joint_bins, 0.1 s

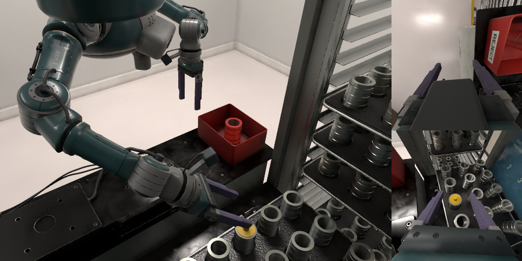R joints 26 77 -46 73 -46 33 -67, 427 -409 169, 70 32 -63, 42 -91 0, 67. L joints 55 18 -73 117 61 -102 134, 242 12 153, 0 -11 -99, 70 -71 7, 80. Torso joints 630. Camera 405 -831 701, -13 78 -62, 99 17 0

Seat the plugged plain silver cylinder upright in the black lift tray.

122 141 130 135 143 128 122 212 128 128 128 128 128 128 128 255 128
